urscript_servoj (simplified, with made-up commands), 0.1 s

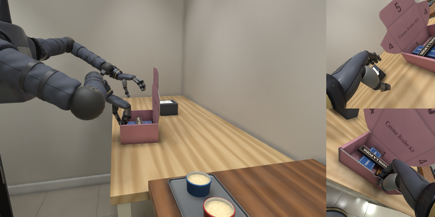R joints 62 21 -84 116 27 -99 90, 460 -6 68, 0 0 -100, 100 -6 0, 0, tips 16 38 124, 21 50 125, 4 49 125, -12 48 122, -27 48 108. L joints 119 70 -143 113 1 -7 92, 558 267 156, 37 -23 -90, -77 47 -44, 84, tips 15 3 124, 22 -96 125, 4 -97 126, -13 -97 121, -27 -97 106. Torso joints 719. Base. Camera 404 -914 357, 25 94 -25, 96 -26 0
right: servoj([1.0799, 0.3673, -1.4720, 2.0314, 0.4679, -1.7273, 1.5766])
right: rq_move(255)
right: set_thumb([0.016, 0.038, 0.124])
right: set_index([0.021, 0.050, 0.125])
right: set_middle([0.004, 0.049, 0.125])
right: set_ring([-0.012, 0.048, 0.122])
right: set_little([-0.027, 0.048, 0.108])
left: servoj([2.0850, 1.2212, -2.5018, 1.9769, 0.0176, -0.1160, 1.6037])
left: rq_move(32)
left: set_thumb([0.015, 0.003, 0.124])
left: set_index([0.022, -0.096, 0.125])
left: set_middle([0.004, -0.097, 0.126])
left: set_ring([-0.013, -0.097, 0.121])
left: set_little([-0.027, -0.097, 0.106])
set_torso([0.719])
set_base([0.000, 0.000, 0.0000])

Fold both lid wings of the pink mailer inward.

right: servoj([1.0876, 0.4211, -1.4724, 2.0491, 0.4790, -1.6701, 1.5308])
right: set_thumb([0.021, 0.078, 0.101])
right: set_index([0.018, 0.025, 0.112])
right: set_middle([0.005, 0.039, 0.119])
right: set_ring([-0.011, 0.042, 0.119])
right: set_little([-0.028, 0.048, 0.108])
left: servoj([1.9903, 1.1992, -2.4107, 1.9904, 0.0014, -0.2067, 1.6296])
left: rq_move(31)
left: set_index([0.021, -0.097, 0.125])
left: set_ring([-0.013, -0.097, 0.122])
set_base([0.000, 0.000, 0.0003])
